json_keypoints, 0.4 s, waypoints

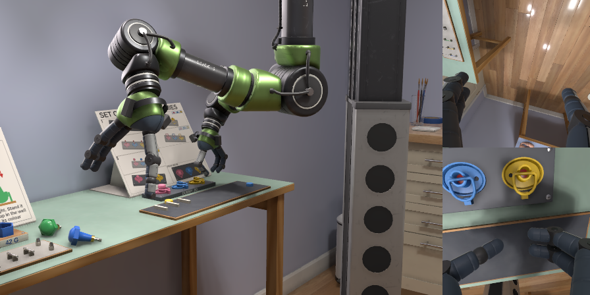R 338 -424 878, -5 -8 -100, -50 -86 10, 30, tips 0 -25 130, 12 23 131, -12 23 130. L 369 447 1057, 31 17 -93, -86 47 -20, 126, tips 0 75 145, 12 -74 147, -12 -74 147. Base. Camera 68 1386 1264, 13 -98 -16, -99 -13 0
{"right": {"points": [343.7, -413.9, 997.8, 350.5, -402.3, 875.9, 325.4, -445.4, 880.7], "thumb": [0.0, -24.6, 129.5], "index": [11.5, 22.6, 130.8], "middle": [-11.5, 22.8, 130.4]}, "left": {"points": [331.6, 426.1, 1169.1, 306.0, 481.7, 1042.7, 431.4, 412.4, 1071.2], "thumb": [0.0, 75.2, 145.4], "index": [11.5, -74.1, 146.5], "middle": [-11.5, -74.1, 146.5]}, "base": [0.0, 0.0, 0.000]}

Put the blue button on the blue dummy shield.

{"right": {"points": [232.3, -475.4, 990.9, 243.3, -455.4, 870.4, 217.9, -499.0, 871.4], "thumb": [0.0, -25.0, 129.6], "index": [11.5, 21.9, 130.8], "middle": [-11.5, 22.9, 130.3]}, "left": {"points": [331.5, 426.0, 1169.0, 305.8, 481.7, 1042.6, 431.2, 412.4, 1071.0]}}
